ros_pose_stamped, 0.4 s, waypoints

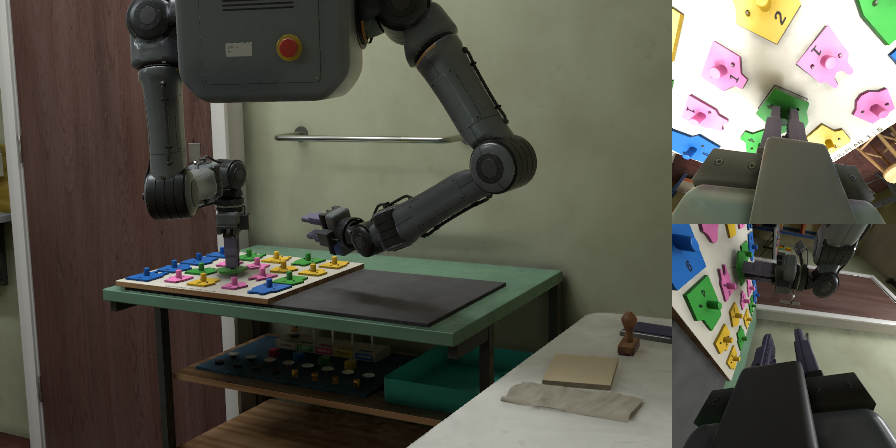R 264 9 156, 62 78 0, -25 19 95, 30. L 353 230 54, 0 0 -100, -99 -14 0, 12. Base. Camera -1808 -546 503, 96 23 -16, 23 -97 -3
right_pose: {position: {x: 0.2638, y: 0.0088, z: 0.1557}, orientation: {x: 0.124, y: 0.695, z: 0.624, w: 0.335}}
right_gripper: {position: 0.0299}
left_pose: {position: {x: 0.3533, y: 0.2297, z: 0.0536}, orientation: {x: 0.754, y: -0.657, z: 0.001, w: 0.001}}
left_gripper: {position: 0.0123}
base: {forward: 0.0000, left: 0.0000, turn_left: 0.000}

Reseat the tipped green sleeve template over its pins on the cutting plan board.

left_pose: {position: {x: 0.3536, y: 0.2296, z: 0.0435}, orientation: {x: 0.756, y: -0.654, z: 0.001, w: 0.000}}
left_gripper: {position: 0.0000}
base: {forward: 0.0000, left: 0.0001, turn_left: 0.000}
